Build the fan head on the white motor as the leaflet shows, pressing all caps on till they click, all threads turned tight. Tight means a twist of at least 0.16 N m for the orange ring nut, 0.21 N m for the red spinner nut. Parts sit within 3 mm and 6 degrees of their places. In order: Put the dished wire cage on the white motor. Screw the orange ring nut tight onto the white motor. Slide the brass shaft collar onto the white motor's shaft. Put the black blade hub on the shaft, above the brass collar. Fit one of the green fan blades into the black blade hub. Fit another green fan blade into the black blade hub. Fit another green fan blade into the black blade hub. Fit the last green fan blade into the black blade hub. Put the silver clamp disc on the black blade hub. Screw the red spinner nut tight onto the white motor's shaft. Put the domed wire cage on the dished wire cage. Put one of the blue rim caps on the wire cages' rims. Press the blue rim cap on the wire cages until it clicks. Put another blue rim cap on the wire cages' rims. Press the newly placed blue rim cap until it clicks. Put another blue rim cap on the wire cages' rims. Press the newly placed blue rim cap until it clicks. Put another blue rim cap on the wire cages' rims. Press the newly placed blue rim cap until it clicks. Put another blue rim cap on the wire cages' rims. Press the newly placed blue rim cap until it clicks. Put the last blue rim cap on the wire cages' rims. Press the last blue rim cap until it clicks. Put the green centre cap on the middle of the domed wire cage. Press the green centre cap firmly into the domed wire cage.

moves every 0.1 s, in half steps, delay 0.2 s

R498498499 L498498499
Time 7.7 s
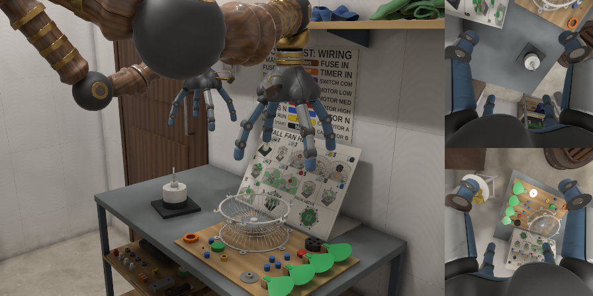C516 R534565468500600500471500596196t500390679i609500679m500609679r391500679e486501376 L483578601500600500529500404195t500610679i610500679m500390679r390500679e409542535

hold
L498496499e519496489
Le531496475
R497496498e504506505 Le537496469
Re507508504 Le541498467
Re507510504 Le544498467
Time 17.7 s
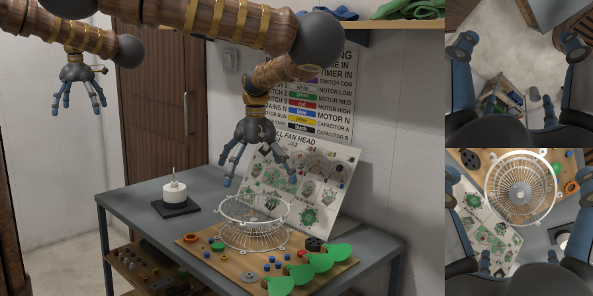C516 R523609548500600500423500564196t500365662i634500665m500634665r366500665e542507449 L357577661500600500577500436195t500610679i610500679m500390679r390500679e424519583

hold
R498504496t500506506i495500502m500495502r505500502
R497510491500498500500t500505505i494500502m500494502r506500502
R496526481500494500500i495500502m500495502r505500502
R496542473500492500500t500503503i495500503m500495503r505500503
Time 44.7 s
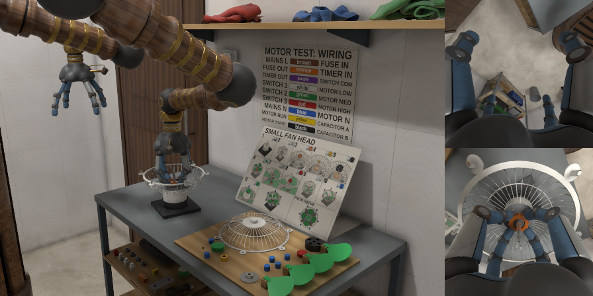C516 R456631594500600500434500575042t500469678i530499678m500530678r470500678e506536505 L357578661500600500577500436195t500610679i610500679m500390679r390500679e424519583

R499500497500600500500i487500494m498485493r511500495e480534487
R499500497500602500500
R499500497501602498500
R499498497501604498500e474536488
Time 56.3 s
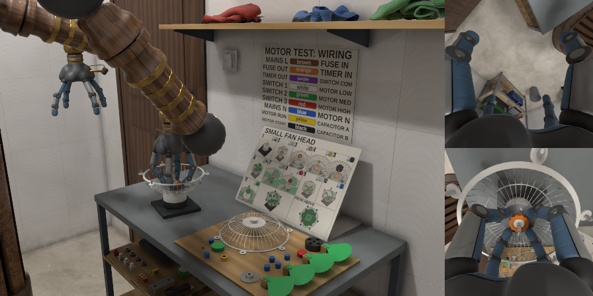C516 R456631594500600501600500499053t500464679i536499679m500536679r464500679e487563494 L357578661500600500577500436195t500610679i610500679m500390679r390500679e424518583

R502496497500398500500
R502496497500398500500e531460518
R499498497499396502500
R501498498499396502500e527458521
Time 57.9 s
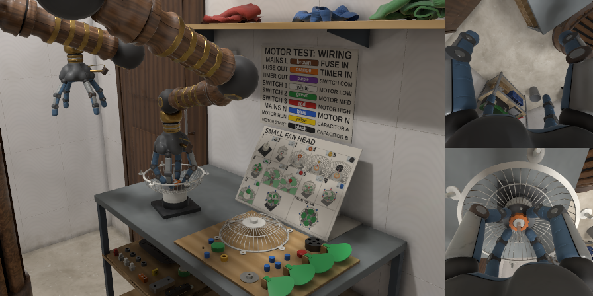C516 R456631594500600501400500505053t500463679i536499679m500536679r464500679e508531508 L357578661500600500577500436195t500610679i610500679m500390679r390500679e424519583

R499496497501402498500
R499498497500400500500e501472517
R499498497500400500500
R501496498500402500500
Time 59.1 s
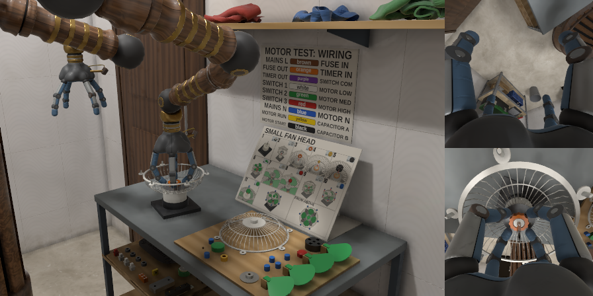C516 R456631594500600500507500400053t500463679i536499679m500536679r464500679e509517515 L357578661500600500577500436195t500610679i610500679m500390679r390500679e424518583

R499498497500514500500r505500500
R499498497500522500500t500506500i494500500m500495500r506500500
R501498498500540500500t500501499i498500499m500495500r502500499e497506501
R501498498500558500500m500495500r500500499
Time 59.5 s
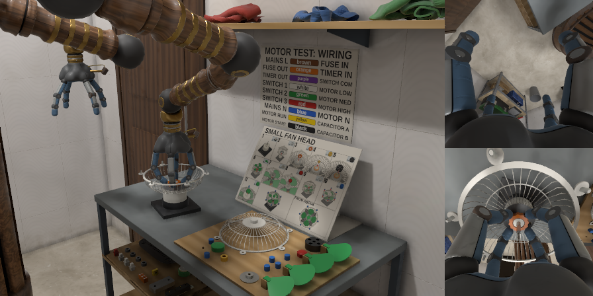C516 R456631594500600501498501400044t500469679i532500680m500532679r468500679e509517514 L357578661500600500577500436195t500610679i610500679m500390679r390500679e424518583

R499498497500576500500t500504499i495500498m500498499r504500499
R499498497500588500500t500508497i490500496m499492496r510500496e494528491
R499500497500594500500t500511496i485500494m498486493r515500494
R499500497500598500500t500512495i484500493m498484492r516500493e494526491
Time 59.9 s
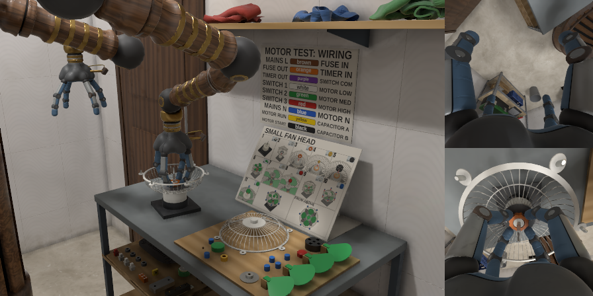C516 R456630594500600501452500413042t500470679i530500679m501531680r469500679e509520513 L357578661500600500577500436195t500610679i610500679m500390679r390500679e424519583

R499500497500600500500
R499500497500598500500
R499500497502598501500m497484492e492530487
R499500497502600501500
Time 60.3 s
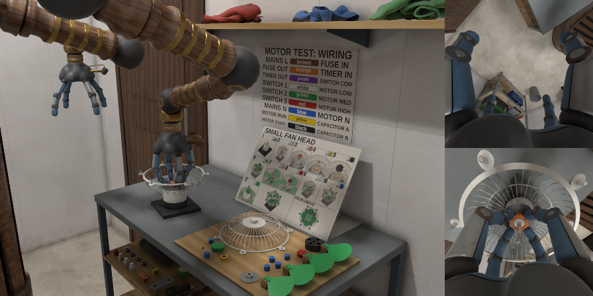C516 R456631594500600500405500469040t500471679i529500679m501530679r470500678e509526510 L357578661500600500577500436195t500610679i610500679m500390679r390500679e424519583

R499500497500600500500
R499500497499598502500e488534489
R498500499501598503500
R500500500502598501500e486534488
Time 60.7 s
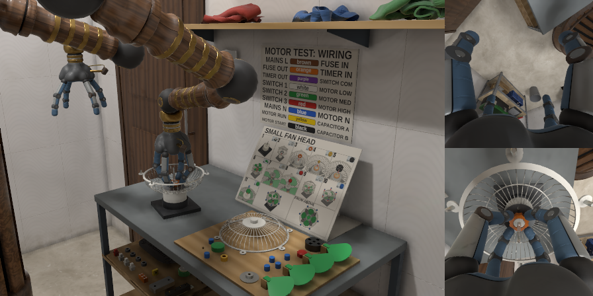C516 R456631594500600500409500542039t500471679i529500679m501530679r470500679e507533507 L357578661500600500577500436195t500610679i610500679m500390679r390500679e424518583

R501500498500600500500
R501500498500600500500
R501500498500602500500e480536487
R501500498500604500500m496485493
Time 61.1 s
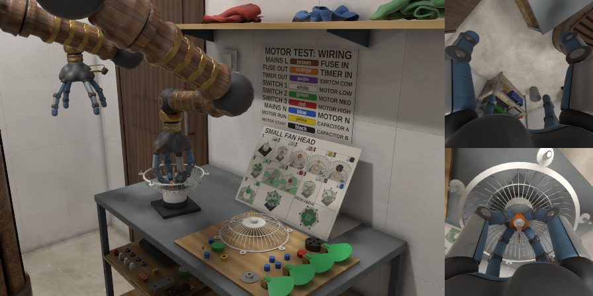C516 R456631594500600500463500593039t500471679i529500679m501530678r471500678e505540503 L357578661500600500577500436195t500610679i610500679m500390679r390500679e424519583

R501502498502604501500e476536486
R501500498503604499500
R501500498501604498500
R501502498500604500500e471536490
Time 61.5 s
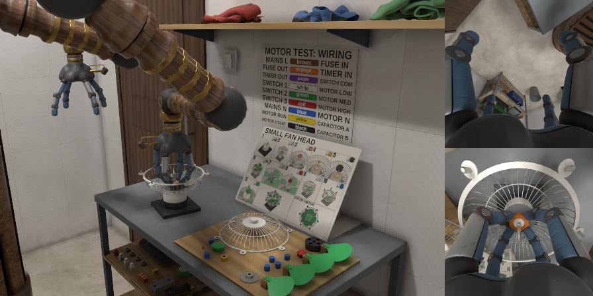C516 R456631594499600501540500592039t500471679i529500679m500529678r471500678e500549500 L357578661500600500577500436195t500610679i610500679m500390679r390500679e424518583

R502502497500602500500
R502502497500602500500
R502502497500604500500i487499494m497487494r514501494e463532490
R501502496500604500500
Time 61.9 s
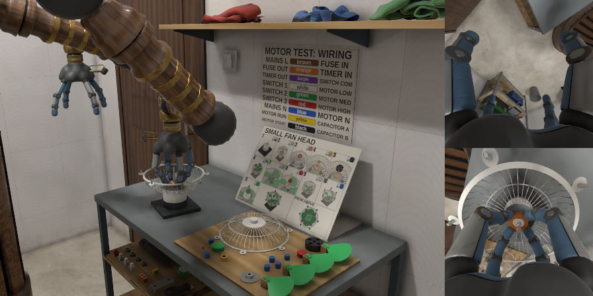C516 R456631594499600500593500537039t500471679i529500679m500529678r470499679e494557496 L357578661500600500577500436195t500610679i610500679m500390679r390500679e424519583

R501502496501606498500e464530493
R501502496501608498500t500508496i491499496m497491496r510502496
R501502496500606500500e462526496
R501502496500596500500
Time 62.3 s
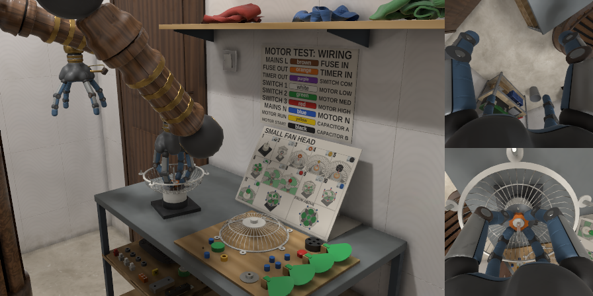C516 R456631594500600501591501458039t500471679i529500679m500529678r470499679e486565493 L357578661500600500577500436195t500610679i610500679m500390679r390500679e424519583

R501502496500568500500
R499502497500540500500
hold
R501502496501504498500
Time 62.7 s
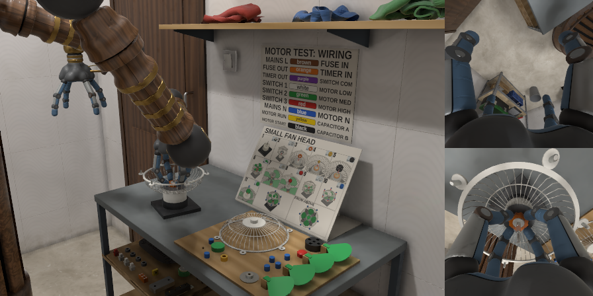C516 R456631594499600501550501413039t500470679i529500679m500529678r470499679e478570492 L357578661500600500577500436195t500610679i610500679m500390679r390500679e424518583

Ri492498497
hold
R499498497500500500500
hold
Rm497492497
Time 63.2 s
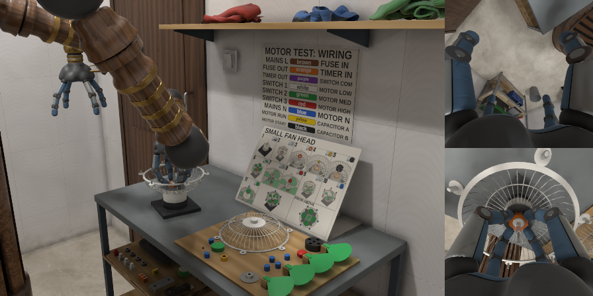C516 R456631594500600501545501411039t500471679i529500679m500529678r470499679e477571491 L357578661500600500577500436195t500610679i610500679m500390679r390500679e424519583

Rt500507498i494498498m497494498r508501497
Rt500505498i496499498m498495498r506501497
R501500496500496500500t500502499i498500499m499498499r502500499
R501502496500490500500t500499500i501500500m500500499r499500500
R499502497500484500500i501500500m500501500
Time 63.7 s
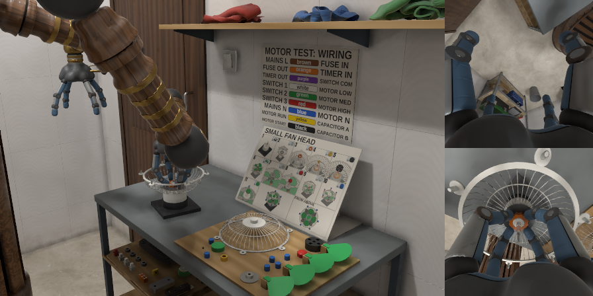C516 R456631594500600501545501411040t500471679i529500679m500529678r470500679e477571492 L357578661500600500577500436195t500610679i610500679m500390679r390500679e424518583

R499502497500476500500t500498500i502500500m500502500r498501500
R499502497500460500500t500498500i502499500m500503500r498501500
R499500497500442500500t500494499i506499499m500506500r495501499e526482508
R499498497501418498500i506499499m500506500
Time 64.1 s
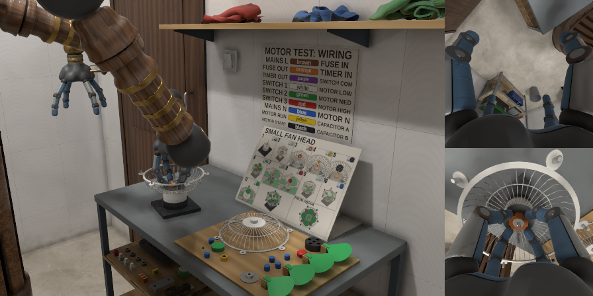C516 R456631594500600501558501419044t500468679i532500679m500531678r468499679e478570492 L357578661500600500577500436195t500610679i610500679m500390679r390500679e424518583

R501498498500400500500t500497500i504500500m500503501r497500500e538470511
R502496497500394500500
R502496497500396500500e539464514
R499498497500398500500i499500500
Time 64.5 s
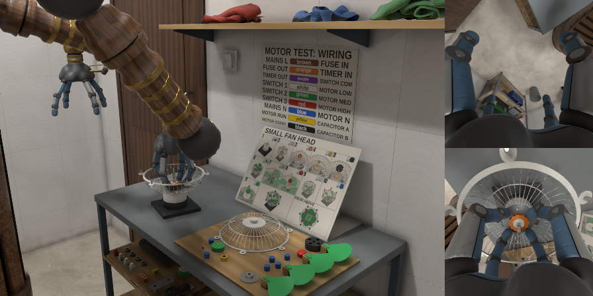C516 R456631594500600501596500471054t500463679i537500679m500537678r463500679e484566493 L357578661500600500577500436195t500610679i610500679m500390679r390500679e424519583

R499498497500398500500e537460517
R499498497499396502500
R502496497499396502500e534460518
R499498497500398500500
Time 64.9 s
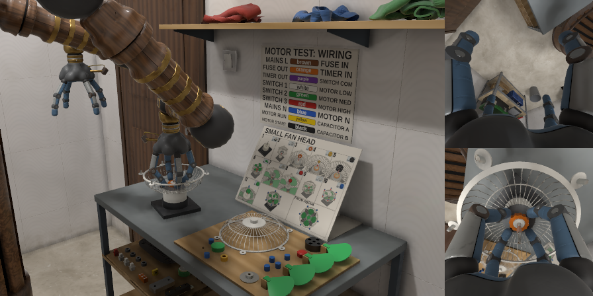C516 R456631594501600501588499548053t500464679i537500679m500536679r463500679e492559496 L357578661500600500577500436195t500610679i610500679m500390679r390500679e424518583

R501498498500398500500e528458519
R499496497500404500500
R501496498500418500500
R499498497499446502500
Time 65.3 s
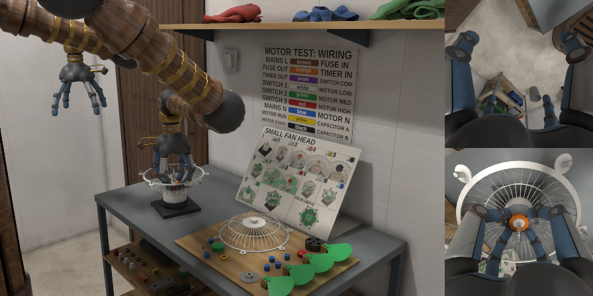C516 R456631594501600501528499596053t500464679i536500679m500536679r463500679e499550499 L357578661500600500577500436195t500610679i610500679m500390679r390500679e424518583

R501498496499476502500
hold
hold
Rt500502500i499500500r501500500
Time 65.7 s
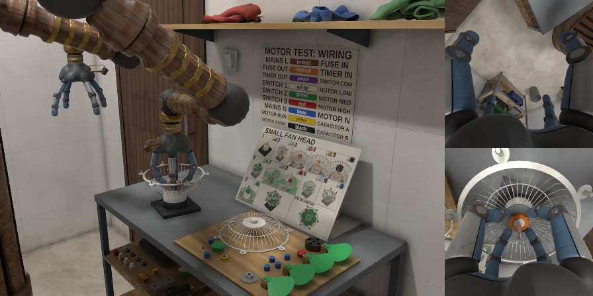C516 R456631594500600501494499600053t500464679i536500679m500536679r463500679e502546501 L357578661500600500577500436195t500610679i610500679m500390679r390500679e424518583

R501498498500504500500t500506500i495500500m500495500r505500500
R500498500500508500500
R498498499500514500500t500506500i495500500m500495500r505500500e497498505
R499498497500522500500t500501500i494500500m500495500r506500500
R499498497500540500500i499500500m500495500r506500500
